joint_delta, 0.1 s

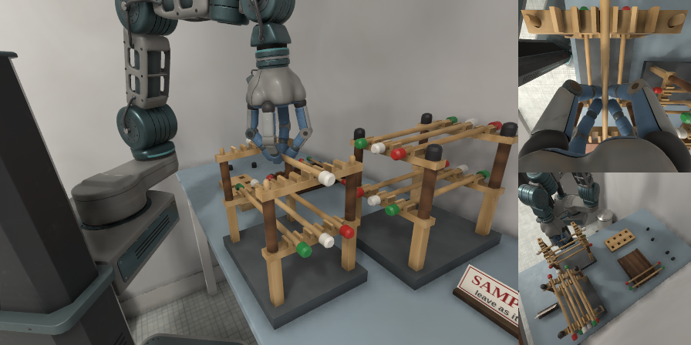R joints 11 100 13 91 1 75 -11, 84 -386 270, 0 0 -100, -19 -98 0, 17, tips 0 -17 156, 19 0 157, 0 19 157, -17 0 157. Torso joints 589. Base. Camera -411 -436 431, 91 17 -37, 15 -98 -10

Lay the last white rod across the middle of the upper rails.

R501500501500499500500505t500496500i504500500m500504500r496500500 B500500500
